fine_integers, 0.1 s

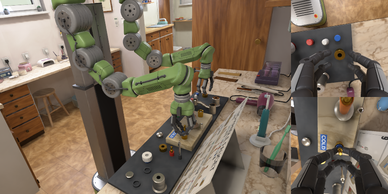R 526 -121 94, 1 1 -100, 99 15 1, 6, tips 18 -9 145, 18 13 146, -18 5 145, -18 -4 145. L 451 380 58, 0 0 -100, 18 98 0, 41, tips 19 29 146, 18 -28 147, -18 -28 146, -18 29 146. Base. Camera 816 -739 593, -54 72 -43, 82 56 -10
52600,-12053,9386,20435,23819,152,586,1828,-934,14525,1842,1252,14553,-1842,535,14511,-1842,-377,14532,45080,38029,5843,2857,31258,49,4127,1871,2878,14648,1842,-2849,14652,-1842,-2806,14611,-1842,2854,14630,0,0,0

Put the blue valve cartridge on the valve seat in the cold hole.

52379,-12122,8240,20451,23824,11,0,1834,1777,13009,1842,-2759,11868,-1842,-3185,11602,-1842,3497,11564,45158,38023,5805,2859,31269,46,4180,1872,2829,14642,1842,-2859,14646,-1842,-2839,14618,-1842,2840,14637,12,-7,1
